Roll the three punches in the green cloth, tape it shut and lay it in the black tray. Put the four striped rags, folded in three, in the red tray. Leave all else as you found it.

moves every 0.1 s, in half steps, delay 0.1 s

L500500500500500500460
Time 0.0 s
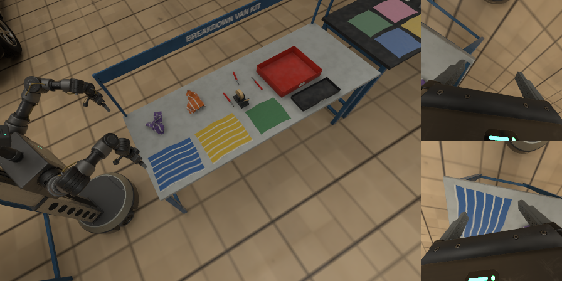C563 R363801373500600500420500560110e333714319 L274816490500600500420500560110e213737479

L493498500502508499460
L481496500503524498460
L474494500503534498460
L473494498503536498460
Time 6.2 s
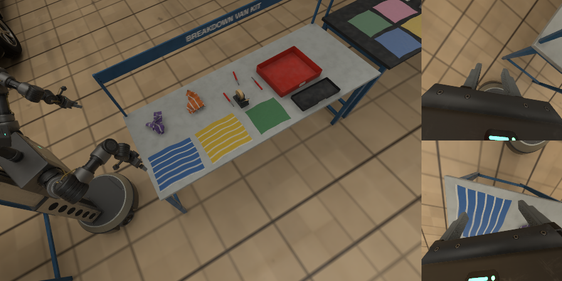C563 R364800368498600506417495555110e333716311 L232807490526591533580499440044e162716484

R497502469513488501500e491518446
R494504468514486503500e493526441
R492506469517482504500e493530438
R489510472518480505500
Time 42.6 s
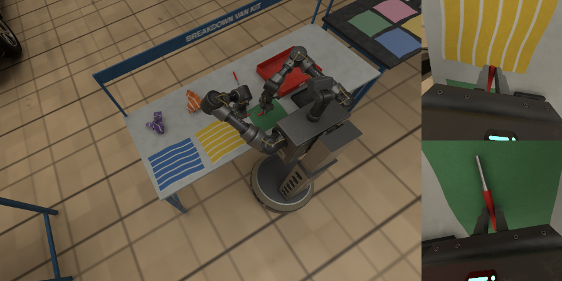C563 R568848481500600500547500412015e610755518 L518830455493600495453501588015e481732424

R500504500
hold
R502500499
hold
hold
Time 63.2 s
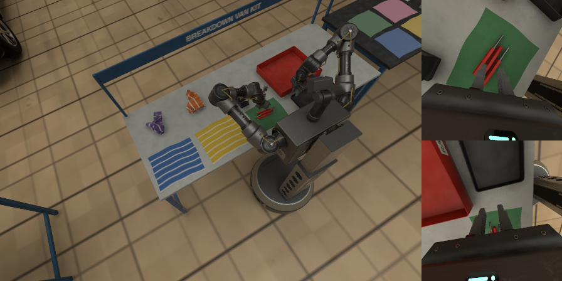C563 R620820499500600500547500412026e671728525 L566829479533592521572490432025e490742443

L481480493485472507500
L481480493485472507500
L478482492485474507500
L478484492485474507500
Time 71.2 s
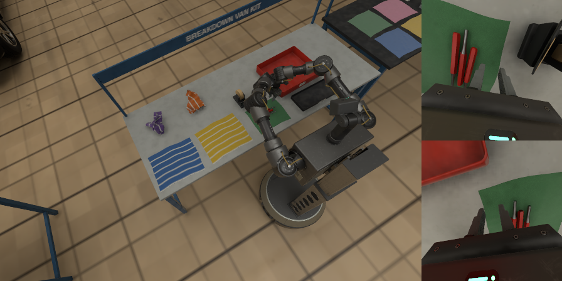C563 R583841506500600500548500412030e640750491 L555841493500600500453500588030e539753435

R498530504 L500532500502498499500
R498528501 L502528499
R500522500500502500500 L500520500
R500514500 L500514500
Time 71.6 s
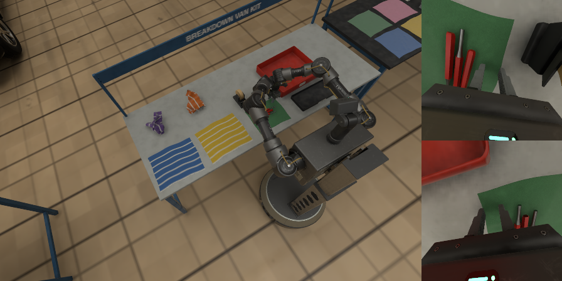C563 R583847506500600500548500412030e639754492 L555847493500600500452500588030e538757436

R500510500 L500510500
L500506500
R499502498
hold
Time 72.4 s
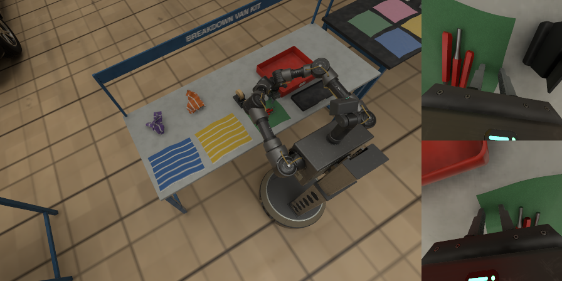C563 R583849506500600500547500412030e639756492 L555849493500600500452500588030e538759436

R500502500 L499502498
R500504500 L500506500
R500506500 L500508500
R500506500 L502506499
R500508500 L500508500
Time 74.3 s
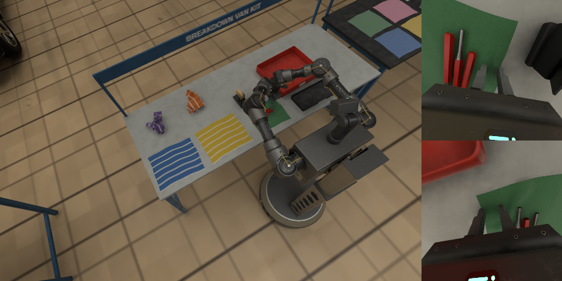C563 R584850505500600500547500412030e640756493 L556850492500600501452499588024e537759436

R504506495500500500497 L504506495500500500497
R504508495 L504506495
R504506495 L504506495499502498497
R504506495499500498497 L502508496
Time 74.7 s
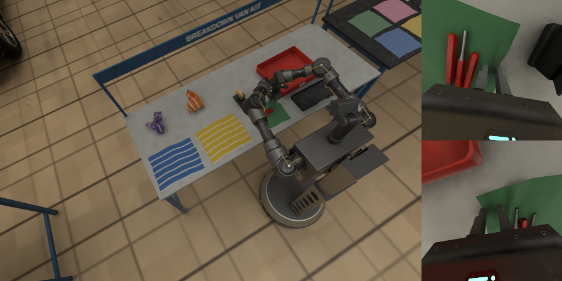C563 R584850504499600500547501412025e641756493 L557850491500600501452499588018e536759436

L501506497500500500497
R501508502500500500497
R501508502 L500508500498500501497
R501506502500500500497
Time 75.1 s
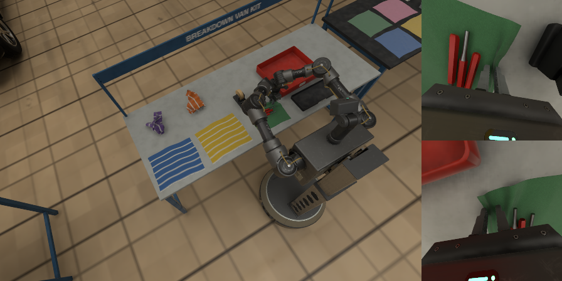C563 R584850504500600500547500412019e641756493 L557850490500600501453499588012e536759435

L500506500500500500497
R501506502499498498497
hold
R501506502500500500497
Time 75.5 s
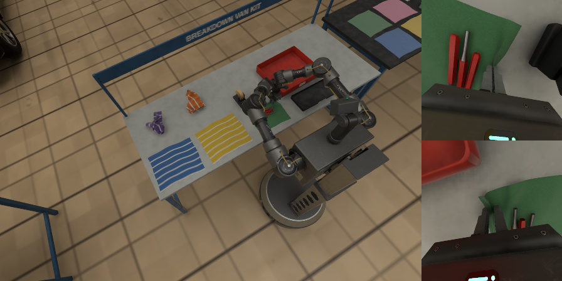C563 R584850504500600500547500412013e641756493 L557850490500600501453499588002e536759435

hold
R500506500500500500497 L498506501499500498496
hold
R500506500500500500497
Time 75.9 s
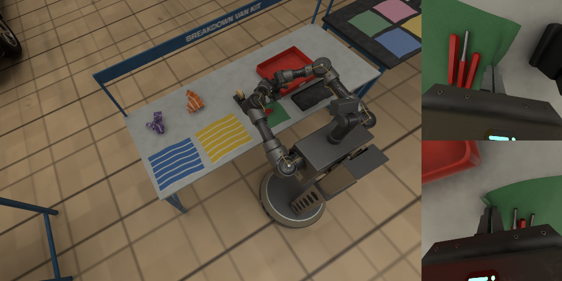C563 R584850504499600500547501412005e641756493 L557850490500600501453499588002e536759435

L500506500500500500508
hold
hold
R503502501 L500502500
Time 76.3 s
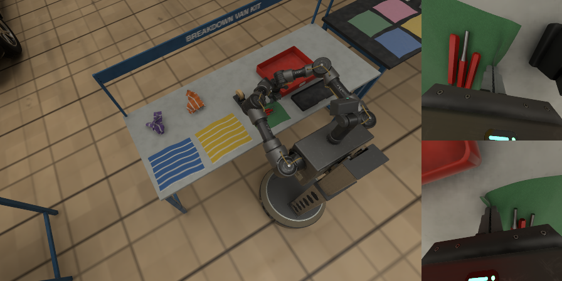C563 R584850504499600501547501412002e641756493 L557850490500600501453499588002e536759435

R502498499500500500508 L500498500501500502500
R502492499503500501500 L501492497502500503500
R502486496504500502500 L502486496504500502500
R503482493505500504500 L503482493507500503500
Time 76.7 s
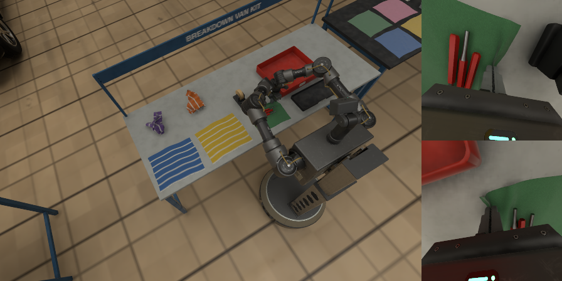C563 R585849504499600501547501412002e642755494 L557849490499600502453498588002e535758435

R505484492508500505500 L505484492509500503500
R505486492509500506500 L505486492509500503500
R503486491509500506500 L503486491509500503500
R505488490509500506500 L505488490510500505500
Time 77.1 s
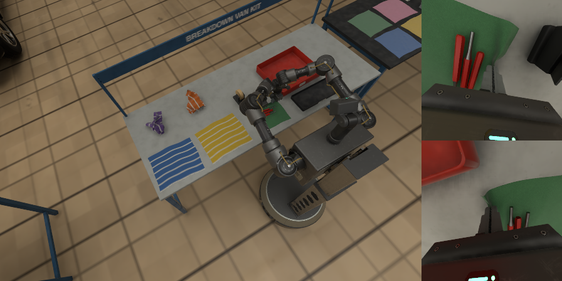C563 R585846502496600506547507412002e645752495 L558846489497600507453492588002e532755433

R507490488512500507500 L507490488512500504500
R507492488513500509500 L507492488513500506500
R507492488513498509500 L507492488515500505500
R507494488513498509500 L506494487515500505500
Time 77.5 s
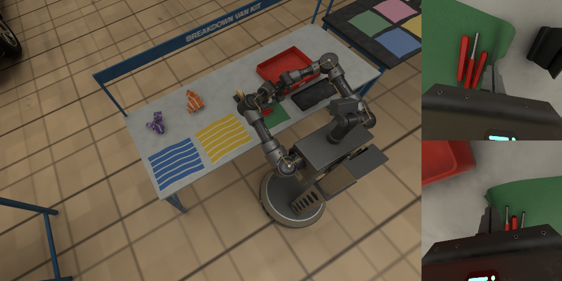C563 R587844500490599514546517413002e649750495 L559844487493598516453483587002e529752431

R507494488513500509500 L504494488516500506500
R506496487513500509500 L506496487514502507500
R507498488514500510500 L506498487516502506500
R509500487514500510500 L507500488516500506500
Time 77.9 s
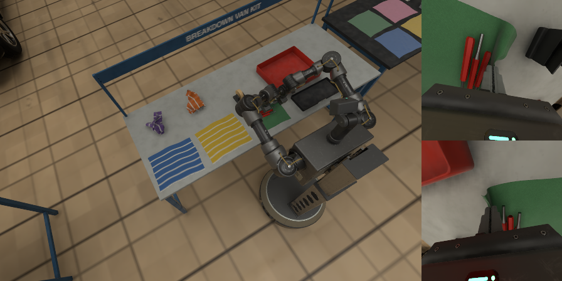C563 R588842498484596523545528415002e652748496 L560842484489596527455471584002e526751429

R507500488515498509500 L507500488516500506500
R507502488515498509500 L506502487516500506500
R506502487516500511500e492494495 L506502487516500506500
R507504486516500511500e490494495 L506502487517502508500
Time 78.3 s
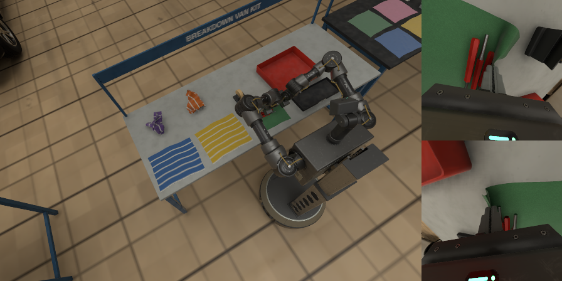C563 R589842495477592533544540419002e652748496 L562842482485591538457459580002e526750428

R507502488515498509500 L506502487517502508500
R507502488515498509500 L507504488516502506500e517496508
R507504488514500510500 L507504488516500506500
R507504488514500510500 L506504487516500506500
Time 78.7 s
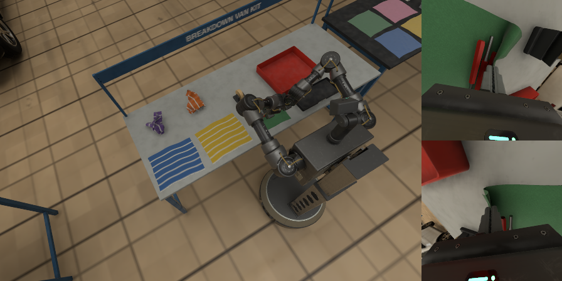C563 R591843492470585543541552425002e649748495 L563843479481585549460448575002e528750430

R507504488515498509500 L506504487516502506500
R505504490512498507500 L506504491513502506500
R502504492508500505500 L503502493509500503500
R502502496505500504500 L502502496506500501500
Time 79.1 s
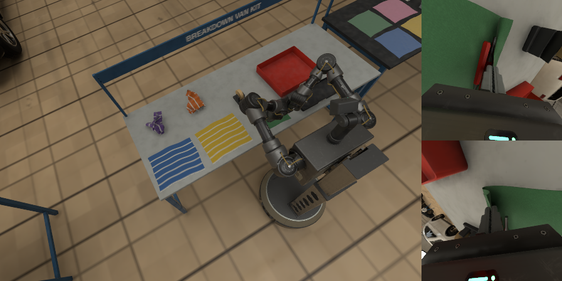C563 R592844490463578550538562431002e644749493 L564844477478578558463438569002e533751432

hold
hold
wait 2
R501500497 L501500497
R502500496 L502500496
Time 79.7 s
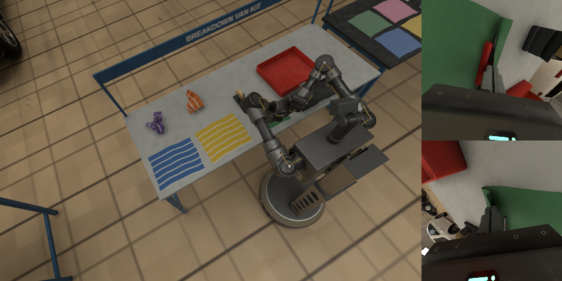C563 R592844490462577552536564432002e642749492 L565844476478577560463436568002e534751433

R504500495 L503500493
R505500492 L505498492
R505500492 L506498491e518488503
R505498492 L505500490e525482503
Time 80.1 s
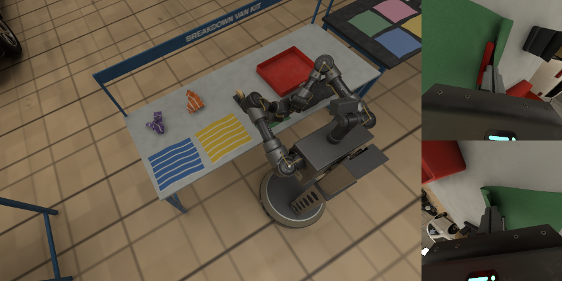C563 R593844489462577552536564432002e641749491 L565844475478577560463436568002e535751433

R506498491 L505500490e523482502
R506498491 L503498491e522484500
R503500493 L503498493
R501500494 L501500494
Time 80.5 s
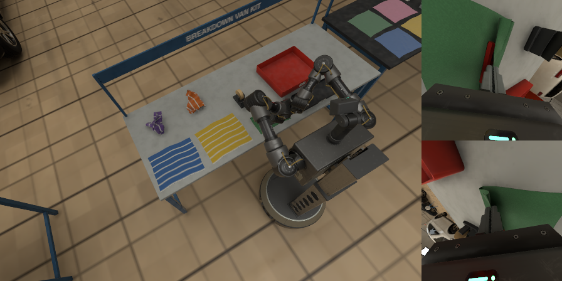C563 R594844487462577552536564432002e640748490 L566844473478576560463436568002e539747433

hold
hold
hold
hold
R502500499500500500511 L502498499501500502511
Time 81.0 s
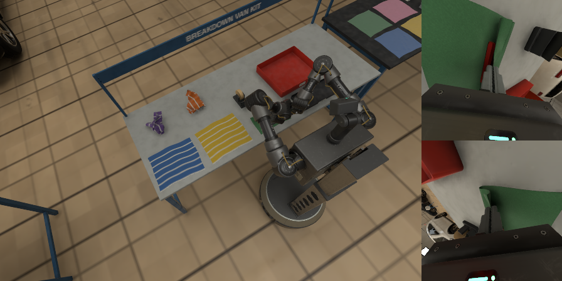C563 R594844486462577552537564432002e639748490 L566844473478577560463436568002e540746433

hold
hold
R500498500
hold
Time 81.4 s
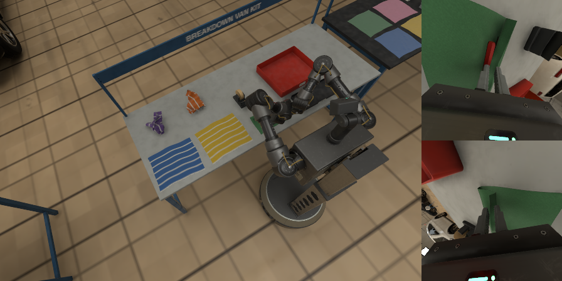C563 R594844486462577552537564432013e639748490 L567844472477576561464436567013e541746434

hold
R502500499 L501500497
R502498496 L502498496
R502498496 L504498495
R503498493 L504498495
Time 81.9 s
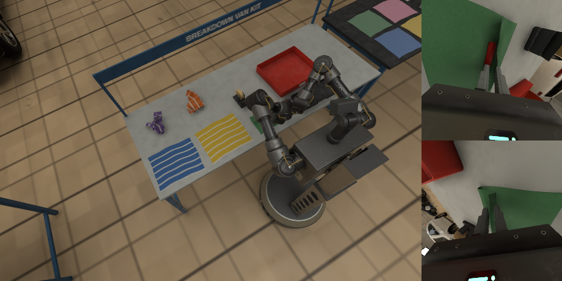C563 R594844486462577552536564432013e639748490 L567844472477576561464436567013e541746434

R505498492 L505498492499500498500
R505498490 L505496490501502497500
R506498487498498501500e492492491 L507496486
R509498485e495482492 L508498483501502497500
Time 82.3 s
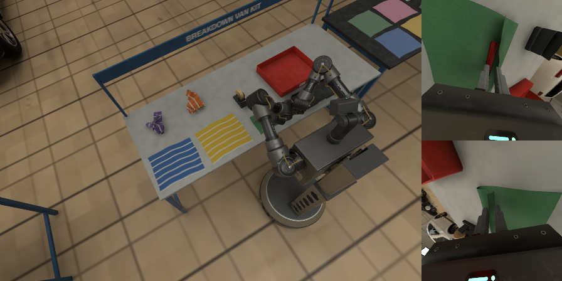C563 R595843484462577552537564432013e637747488 L568843471478576561464436568013e542745434

R512496485499498503500e489482486 L508498483501502497500
R511496484499498503500e487480484 L507498481
R508498483499498503500e487482487 L505496482502502499500
R507498486499498503500e489490490 L505496485501502497500
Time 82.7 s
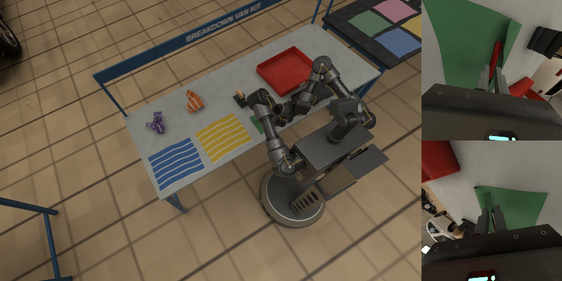C563 R597843481460577550537564432013e635744486 L569843467480576561463436568013e543745434

R509496487496500498500e501490497 L503494486496500498500
R508494490491502489500e523482506 L500494486484498498500
R509490492486504485500e537474509 L497490485477496498500
R508484490484506482500e543474515 L495482484475496497500
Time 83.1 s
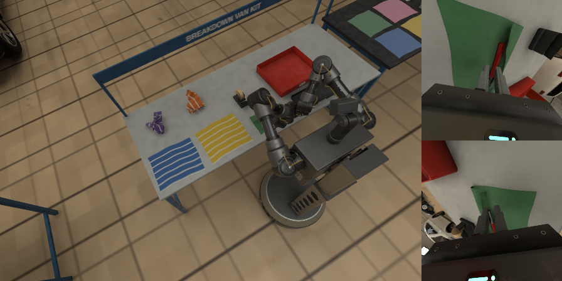C563 R599842479461579548538561430013e636741485 L570842464481579558463439570013e542742433

R508476490483506480500e543480515 L494476483475496497500
R509472492481506479500e541476509 L491472482475494497500
R508472495483504480500 L490474485476494496500
R506476494486504485500 L492478488482496497500
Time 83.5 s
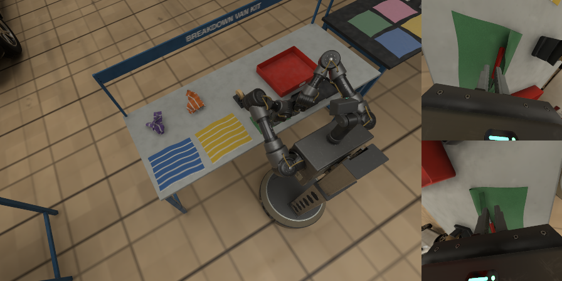C563 R601838477475589539542546422013e644736487 L568837460481589542459454579013e536736427

R502484496492504491500 L495484492487498499500
hold
R500498500499500498500
hold
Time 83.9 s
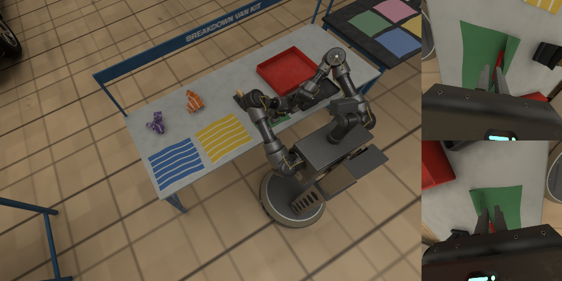C563 R601834476483593533544537418013e647732487 L567834458482593533457462582013e533733424

hold
R491502504496500498487 L495502508495500496487
R479504509490500495500 L489504516488500493500
R466508514482502490500 L483508525482500490500
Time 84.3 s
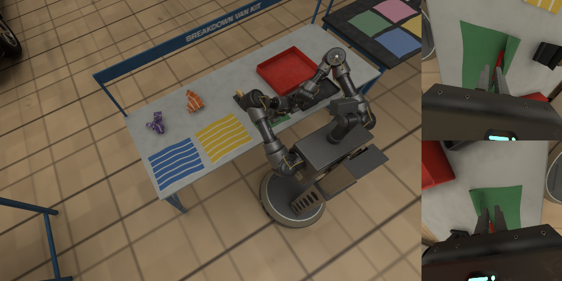C563 R601834476483593532544536418013e648733487 L567834459483593532456464582013e532734424

R459510517476502489500 L481510529476502489500
R459508517475500490500 L479510530475502487500
R464508518476500489500 L481510529474502486500
R469508518475502487500 L484508527476500485500
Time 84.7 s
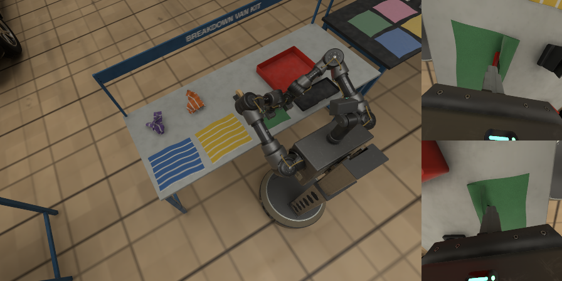C563 R593836480491598517546520413000e648738490 L563836465490598517455481587000e525739423

R474508519476502489500 L487508525477500486500
R479510523483500492500 L486508526485500491500
R484510527492500495500 L484510527493500497500
R485510529 L484510527497500499500
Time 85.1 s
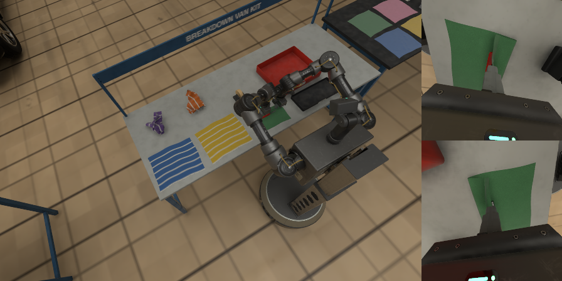C563 R587838484499600501546502411000e644743490 L560838470500600501454499589000e525743425

R486510526500500500500 L486510523
R490510518 L491510515
R495512510 L497512509e505502504
R498512504 L498512504
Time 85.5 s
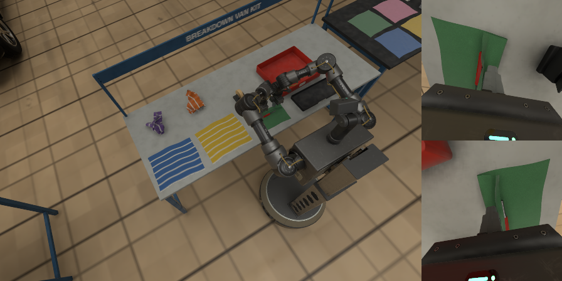C563 R585840489500600500546500411000e642745490 L557840475500600499454501589000e526746427

R500512500 L500512500
R500514500 L500514500
R500516500e497504499 L500516500
R498512501 L500512500
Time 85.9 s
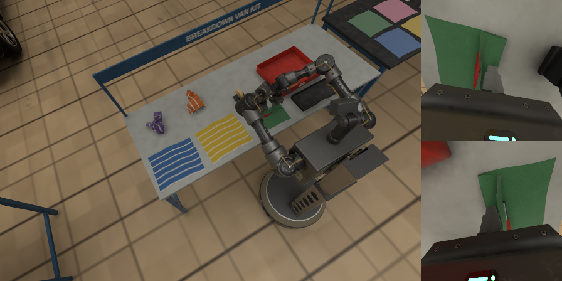C563 R584843489500600500546500411000e641747491 L557843475500600500454500589000e527747428

R500508500 L500508500
L500504500
hold
R500500500
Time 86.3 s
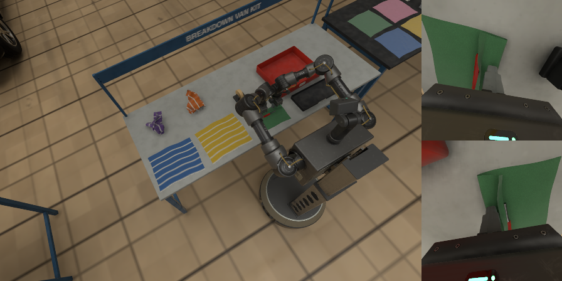C563 R584845490500600500546500411000e640748490 L557845476500600500454500589000e527749428

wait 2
R501500497 L501500497
R502502496 L502500496
R503504493 L505502492
R503504491 L506502491
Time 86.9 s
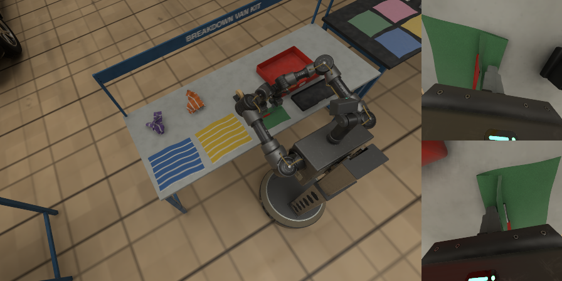C563 R584845489500600500546500411000e640748491 L557845475500600500454500589000e526749428

R505502490 L505502490501502502500
R506500491 L505500490
R506500491 L505500490500500500500
R505500490 L505500490
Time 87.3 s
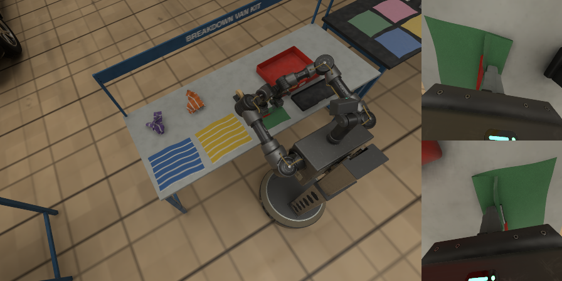C563 R585846487500600500546500411000e641748491 L558845473500600500455499589000e526749428

R505500490 L507500488
R503500491 L507500488
R506500491 L506498491
R505500490 L505500490
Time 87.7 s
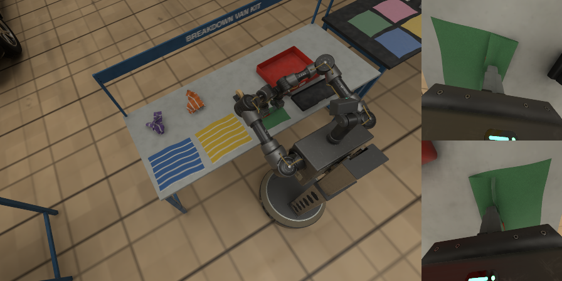C563 R586846485500600500546500411000e641748491 L559845471500600500455500589000e525748427

R505500490 L507500488
R505500490 L507500488
R506500491 L505500490
R506500491 L505500490
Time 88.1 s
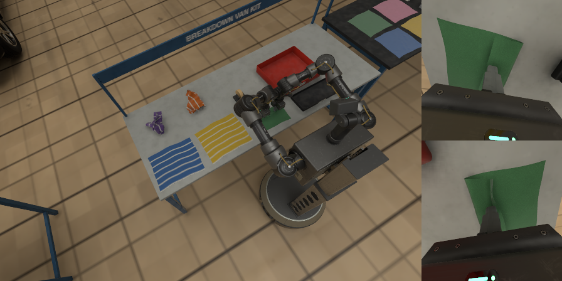C563 R588846483500600500546500411000e642748491 L561845469500600500455500589000e525748427

R505500490 L505500490
R505500490 L505500490
R505500490 L505500490
R505500492 L506500491
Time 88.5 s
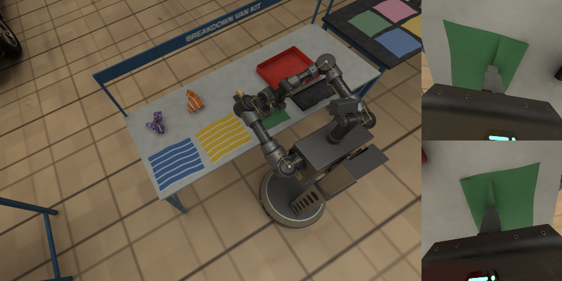C563 R589846481500600500546500411000e643748492 L562846466500600500455500589000e524748426

R505502492 L506500491
R503502491 L505502490
R503504493 L505504492
R502504496 L502504496
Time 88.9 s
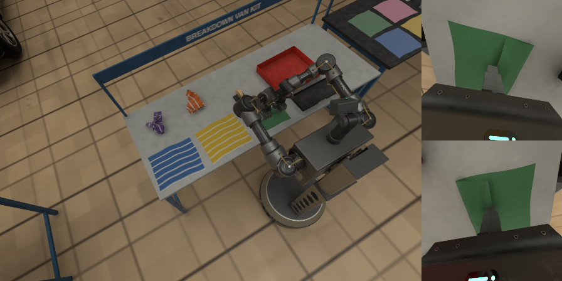C563 R590846479500600500546500411000e643748492 L563846465500600500455500589000e524748426

R501506497 L501506497
R501506497 L501508497
R500508500 L502508499
R500508500 L500508500
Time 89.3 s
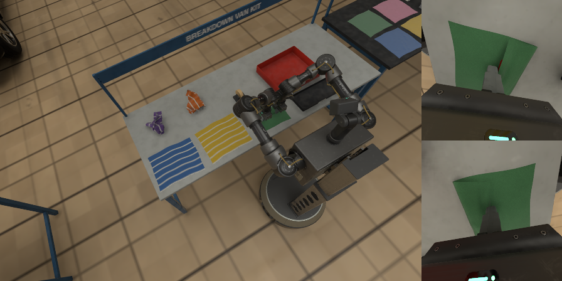C563 R590847479500600500546500411000e643749492 L563847464500600500455500589000e523749426

R500508500 L500508500
R500506500 L500508500
R500504500
hold
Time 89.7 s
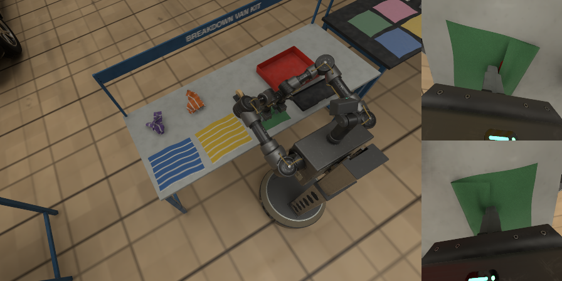C563 R590849479500600500546500411000e642750492 L563849464500600500455500589000e523750427

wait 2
R502494499500500500526 L501496497500500500526
R502490496 L502492496e503488498
R505486492499502498500 L503486493
R507484488 L505484490
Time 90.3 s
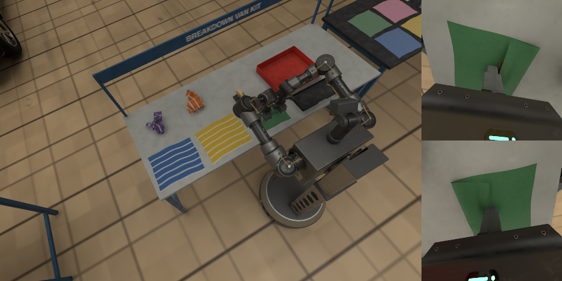C563 R590848479500600500546500411000e643749492 L563848464500600500455500589005e524750427

R511484484 L506486484
R512486478 L510488479500498500500
R516488473500502500500e508484497 L513486475
R518488469e508484497 L517486470500498500500
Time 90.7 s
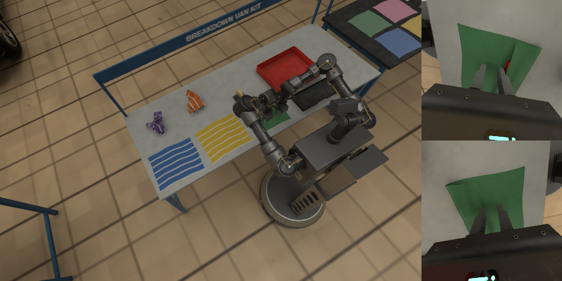C563 R592845475501600500545500411026e644747492 L565845461500600500454500589026e523747426

R520490468500502500500e506488498 L515490469500498500500
R520494468498502501500e507492500 L515494469500498500500
R517498475e506496501 L513498475
R513502480500502500500 L509502480
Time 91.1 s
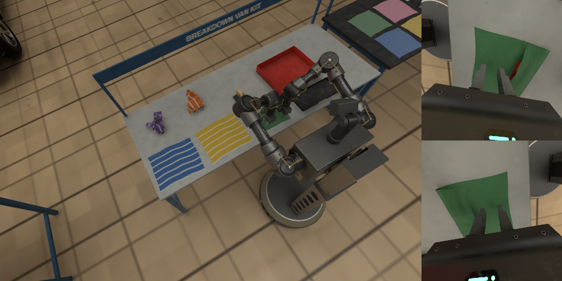C563 R596843469500600500544500410026e645744492 L568843454500600501453499588026e523745424

R511508484 L508508483
R509514485 L506514484
R505514490 L505514490
R505512492 L504512495
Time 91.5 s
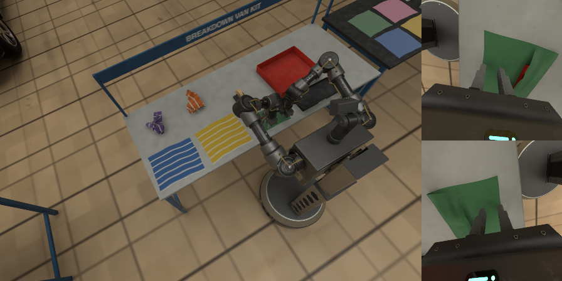C563 R598845465500600500543500410026e645745492 L570845451500600501453499588026e523746425

hold
hold
L499500498500498500500
hold
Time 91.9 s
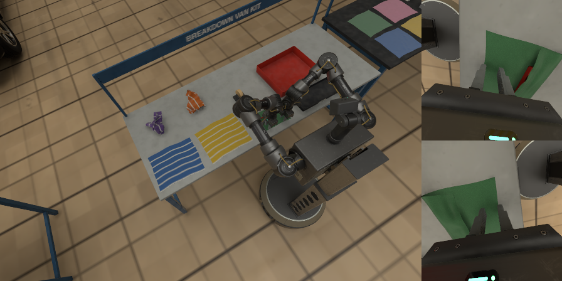C563 R599846464500600500543500410026e644746492 L570846450500600500453500588026e523747425

L500500500
hold
R501506502 L502504499
R499510503 L502510499
R498512501 L502512499499502498500
